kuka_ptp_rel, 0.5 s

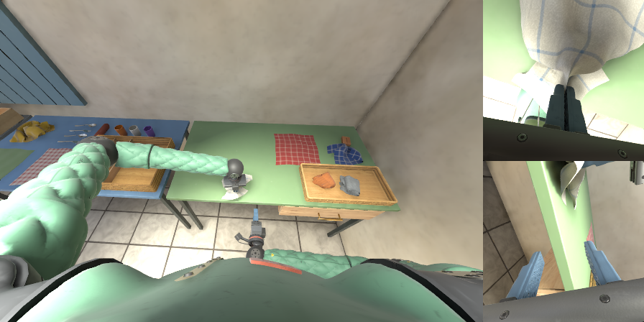R joints 9 37 -83 115 -62 -82 9, 425 -73 829, 96 -5 -28, 28 -1 96, 55. L joints 63 32 -106 110 57 -72 92, 557 34 857, 0 0 -100, 9 -100 0, 2. Torso joints 915. Base. Head 0 52. Camera 135 0 1667, 61 0 -79, 0 -100 0

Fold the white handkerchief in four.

R: PTP_REL {A1 0.11, A2 -1.63, A3 -1.59, A4 -3.75, A5 -4.71, A6 -0.85, A7 2.99}
L: PTP_REL {A1 -0.45, A2 0.19, A3 -0.08, A4 0.90, A5 -0.79, A6 -0.37, A7 1.37}
L: GRIP(0.4)
